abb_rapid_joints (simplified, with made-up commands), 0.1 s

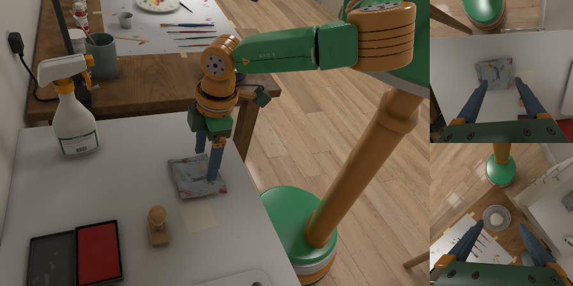R joints 123 -2 -92 71 -58 97 -106, 327 36 1017, 0 0 -100, 0 100 0, 80. L joints 37 106 -61 100 100 -65 43, 240 439 825, 1 1 -100, -74 68 0, 62. Torso joints 734. Camera 78 821 1291, 26 -66 -71, -88 -47 11
T_ROB_R: MoveAbsJ [122.7,-2.0,-92.4,70.9,-57.9,97.2,-105.8], v10, fine, tool0;
T_ROB_R: g_MoveTo 80.0;
T_ROB_L: MoveAbsJ [36.8,106.5,-60.6,99.8,99.5,-65.3,42.6], v10, fine, tool0;
T_ROB_L: g_MoveTo 62.2;
Set_torso [734.0];

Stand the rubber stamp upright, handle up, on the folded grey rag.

T_ROB_R: MoveAbsJ [122.7,-1.9,-92.4,71.1,-57.9,97.1,-105.7], v10, fine, tool0;
T_ROB_L: MoveAbsJ [37.1,106.2,-59.2,97.6,99.9,-67.3,40.9], v100, fine, tool0;
